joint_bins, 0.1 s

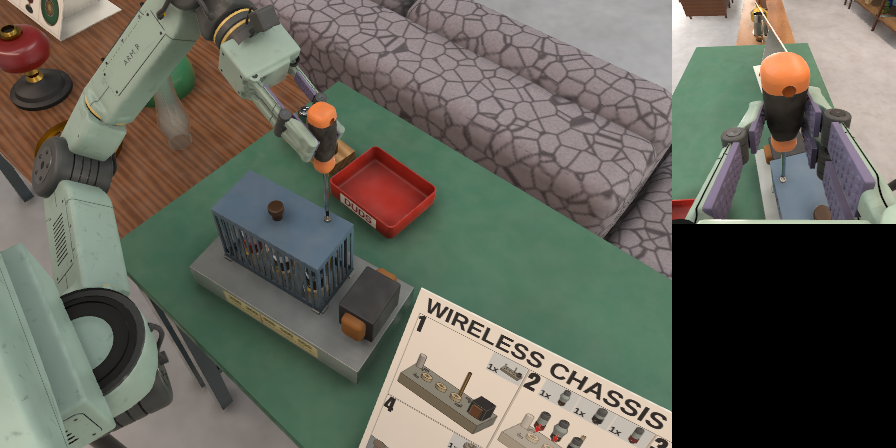R joints -83 85 45 104 -151 -88 -142, 569 69 346, 11 -92 -39, -99 -12 1, 32. Torso joints 620. Base. Camera 318 -354 833, 32 49 -81, 83 -56 -2

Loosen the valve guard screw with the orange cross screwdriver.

128 128 128 128 128 128 128 0 128 128 128 128
